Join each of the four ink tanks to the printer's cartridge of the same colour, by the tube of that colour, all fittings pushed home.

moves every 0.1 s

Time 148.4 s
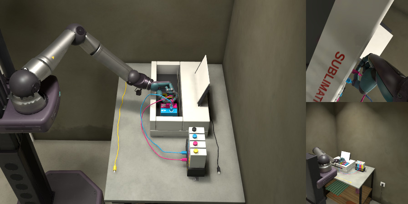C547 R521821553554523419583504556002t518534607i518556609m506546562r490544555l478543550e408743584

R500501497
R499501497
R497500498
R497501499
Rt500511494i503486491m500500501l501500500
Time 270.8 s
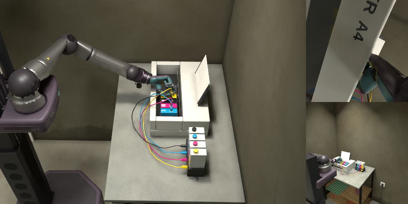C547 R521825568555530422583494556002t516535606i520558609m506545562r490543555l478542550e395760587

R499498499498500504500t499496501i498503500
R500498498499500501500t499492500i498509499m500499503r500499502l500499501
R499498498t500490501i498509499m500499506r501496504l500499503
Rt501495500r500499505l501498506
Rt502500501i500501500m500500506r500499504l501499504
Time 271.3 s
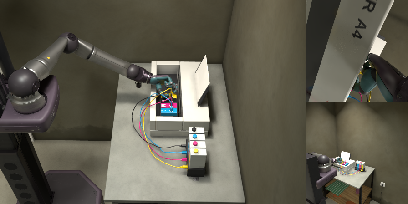C547 R521824568554530422583496556016t516526606i517568608m506544568r490541560l478540554e396758587

Rm500500505r500500506
Rt501501500m500499505l501498503
Rr500500504l500499504
Rr500500502l500499503
Rm500500501
Rl501500501
R498499501
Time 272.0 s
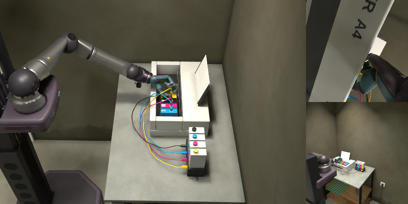C547 R521824568554530422583496556013t517527606i517567608m506543574r490540566l478539559e396758587

R496499504
R493497509
R490495515
R489491521501500501500
R488486526503500503500
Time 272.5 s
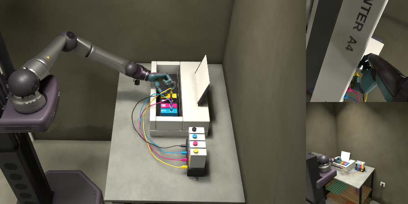C547 R518823573554530422583496556013t517527606i517567608m506543574r490540566l479539559e395755588

R490477528507500506500
R492471526511500509500
R495469520514500511500
R497471514514500512500
R498477509512500510500
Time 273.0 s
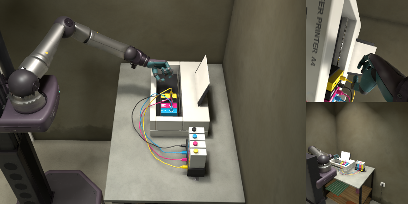C547 R515813584549549428583499556013t517527606i517567608m506543574r490540566l479539559e396734587

R499484504508500507500
R499491502
R499495500502500502500
hold
hold
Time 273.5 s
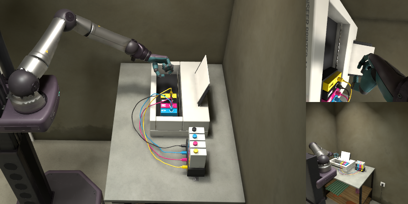C547 R515809586546558432583500556013t517527606i517567608m506543574r490540566l479539559e399725584

hold
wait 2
R496497499t499489502i499512500
R491493499t497483510i498516509
R482486499t497483511e486485501
R474480499i499509508e478479501
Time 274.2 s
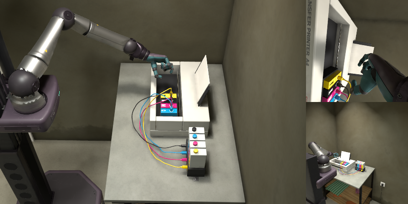C547 R512807586545558432583500556035t515512615i516582615m506543574r490540566l479539559e397723585

R466472499t498496503e470472500
R460469499e465468498
R461469499t501500499
R466474499
R476481499
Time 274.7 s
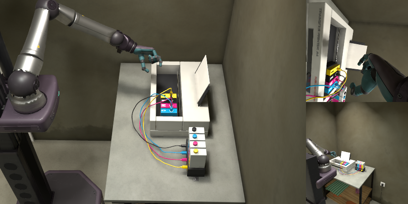C547 R496795586546558433583500556041t515508617i515586618m506543574r490540566l479539559e382709584

R484488499
R491493499
hold
hold
hold
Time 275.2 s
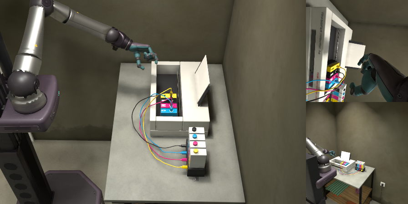C547 R492791586546558432583500556041t515508617i515586618m506543574r490540566l479539559e379706583

hold
hold
hold
hold
hold
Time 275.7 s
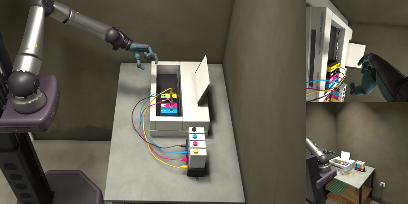C547 R492791586545558432583500556041t515508617i515586618m506543574r490540566l479539559e379706583

hold
hold
hold
hold
hold
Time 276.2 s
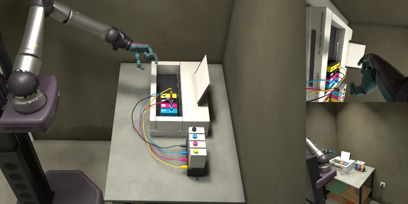C547 R492791586545558432583500556041t515508617i515586618m506543574r490540566l479539559e379706583

done
